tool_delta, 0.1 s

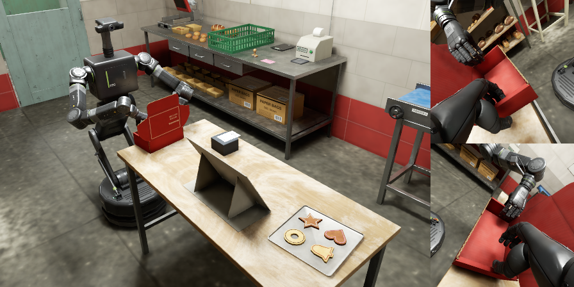R -435 951 1811, 0 100 0, 82 0 58, 40, tips 15 19 124, 21 74 126, 4 74 125, -13 75 122, -28 77 109. L -288 1005 1951, 0 100 0, 72 0 69, 40, tips 15 -20 125, 21 -74 126, 4 -74 126, -13 -75 121, -28 -77 110. Base. Camera 1879, -2 50 86, 100 4 0

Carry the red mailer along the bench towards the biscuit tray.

R496464510500500485501t500500500i500500500m500501500r500500500l500500500 L500499506500500500501t500500500i500500500m500500500r500500500l500500500 B500500500
